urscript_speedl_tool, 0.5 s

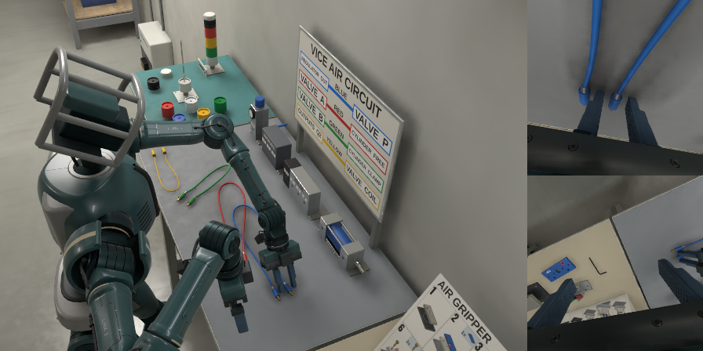R -43 960 692, 14 99 3, -22 0 97, 110. L 84 1254 968, 23 87 -44, 90 -1 44, 30. Base. Camera 1269, 1 65 76, 100 -1 0

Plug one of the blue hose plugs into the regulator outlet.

speedl(in_tool([0.000, 0.000, 0.000, 0.00, 0.00, 0.00]), a=5) # right
rq_move(0) # right
speedl(in_tool([0.000, 0.000, 0.000, 0.00, 0.00, 0.00]), a=5) # left
rq_move(255) # left
set_base([0.000, 0.000, 0.000])
